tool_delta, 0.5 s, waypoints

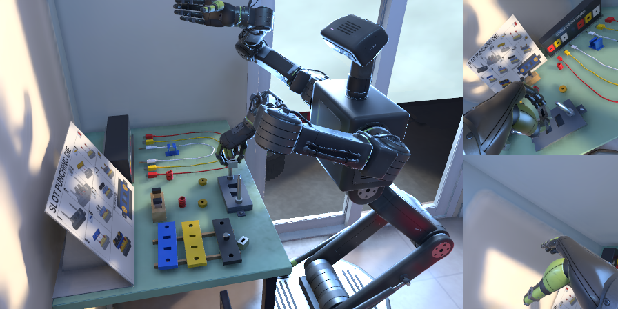R -116 251 1212, -72 -17 -67, -68 -2 73, 96, tips 15 -12 123, 21 106 124, 4 106 125, -13 107 122, -28 104 102. L 2 692 1092, -1 100 1, 98 1 20, 25, tips 15 -26 124, 24 -66 126, 6 -66 125, -10 -42 56, -22 -42 51. Camera 815, 0 52 85, 100 0 0

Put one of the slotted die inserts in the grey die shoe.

R500499501500500500500 L499501564501501500485t501485496i499508498m500508497r500500500l500500500
